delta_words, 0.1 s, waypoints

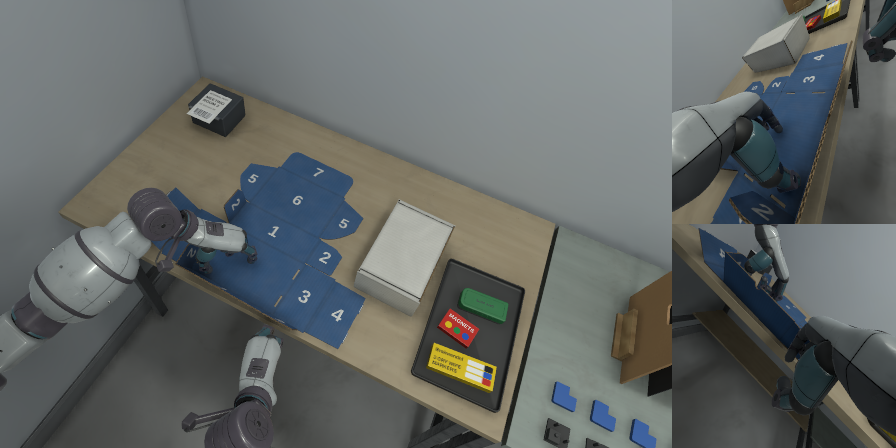R -67 968 269, 14 96 25, 13 -27 95, 17, tips 24 32 133, 26 84 135, 9 54 93. L -179 965 500, 0 100 0, -96 0 -29, 55, tips 21 -6 153, 21 -109 154, 8 -54 93. Base. Camera 987, 7 84 54, 100 -8 0

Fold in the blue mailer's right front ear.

R right 2 up 3 away 6 close 1t500499499i500499500m499500500 L left 1 down 19 tipright 1 close 15t500496500i501500501m500500500 B500499500
